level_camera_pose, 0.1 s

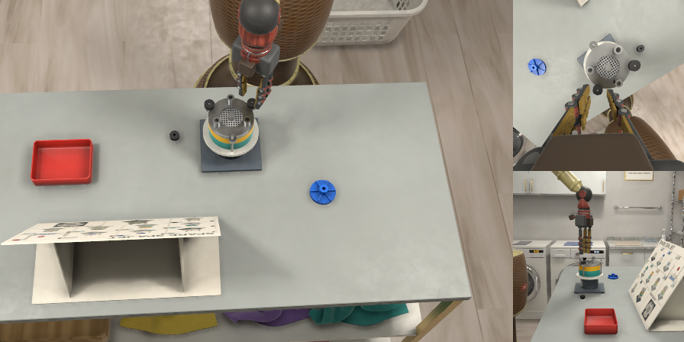R 58 1326 881, 0 100 0, -88 -1 48, 35. Base. Camera 1522, 5 89 46, 100 -5 0
R515831470500600500412499548035 B500500500

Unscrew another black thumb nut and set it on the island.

R515832470500600500414500550035
